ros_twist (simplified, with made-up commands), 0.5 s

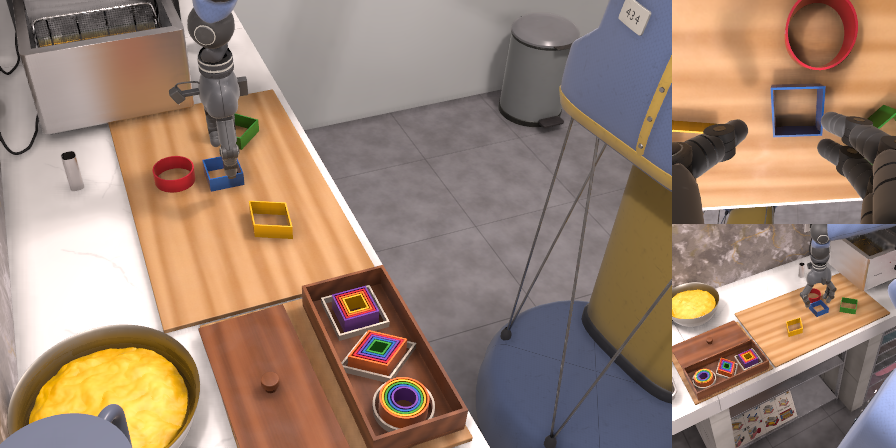R 763 -383 87, -2 -3 -100, -24 -97 3, 73, tips 0 -49 177, 15 47 178, -15 47 178. Base. Camera 1139 752 958, -35 -66 -67, -88 47 0

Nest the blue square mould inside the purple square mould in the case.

twist: {linear: {x: 0.003, y: -0.029, z: -0.026}, angular: {x: 0.01, y: 0.00, z: 0.14}}
gripper: {position: 0.074}
thumb: {thumb_x: 0.000, thumb_y: 0.000, thumb_z: 0.000}
index: {index_x: 0.000, index_y: 0.000, index_z: 0.000}
middle: {middle_x: 0.000, middle_y: 0.000, middle_z: 0.000}
cmd_vel: {linear: {x: 0.000, y: 0.000}, angular: {z: 0.000}}
